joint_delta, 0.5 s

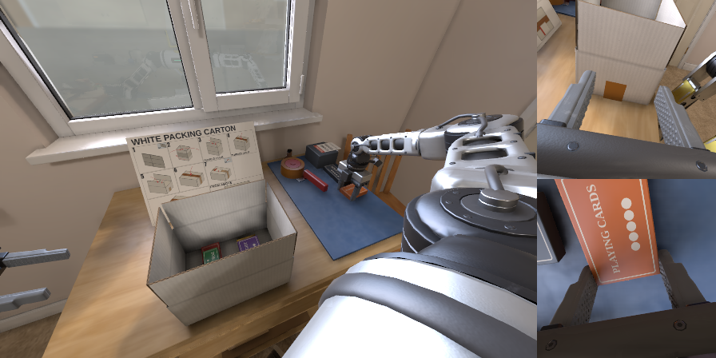R joints 71 90 -102 68 -77 62 82, 292 -645 28, 0 0 -100, -96 29 0, 59. L joints 47 33 -35 70 123 -98 -82, 457 125 199, -34 -90 -26, -93 36 0, 60. Torso joints 386. Base. Head -42 38. Camera 105 -58 512, 59 -53 -62, -67 -74 0

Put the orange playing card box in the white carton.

R544547575548444606522490 B500500500
